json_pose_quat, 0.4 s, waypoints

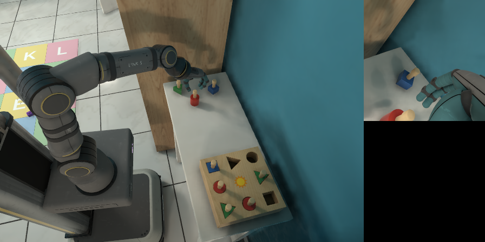R 439 239 94, 0 0 -100, 97 25 0, 31, tips 12 17 104, 20 61 105, 6 61 105. Base. Camera 355 -315 725, 3 55 -84, 100 -10 -3
{"arm": {"position": [0.439, 0.239, 0.094], "rotation": [0.000, -0.613, -0.790, -0.002], "gripper": 0.031, "thumb": [0.012, 0.017, 0.104], "index": [0.020, 0.061, 0.105], "middle": [0.006, 0.061, 0.105]}, "base": [0.000, 0.000, 0.000]}

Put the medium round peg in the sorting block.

{"arm": {"position": [0.439, 0.239, 0.081], "gripper": 0.019, "thumb": [0.012, 0.026, 0.104], "index": [0.020, 0.052, 0.105], "middle": [0.006, 0.053, 0.105]}}
